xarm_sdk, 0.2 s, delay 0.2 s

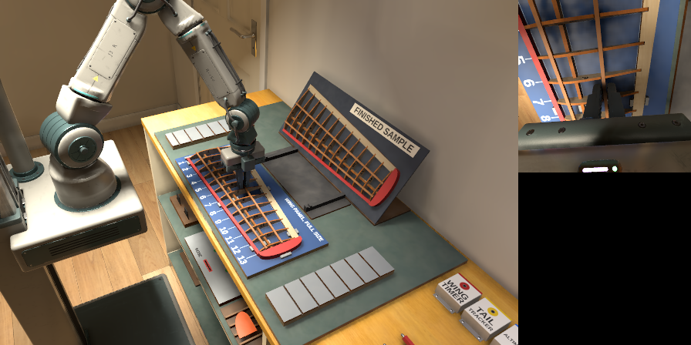R 455 -106 47, 0 1 -100, 100 -4 0, 9. Base. Camera 66 -926 801, 37 69 -62, 89 -46 2
arm.set_servo_cartesian([455.4, -106.0, 47.1, 179.8, -0.5, 87.9])
arm.set_gripper_position(68)
base.move(0.0, 0.0, 0.0)

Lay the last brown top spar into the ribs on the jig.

arm.set_servo_cartesian([455.4, -105.9, 47.9, 179.8, -0.5, 87.9])
arm.set_gripper_position(414)
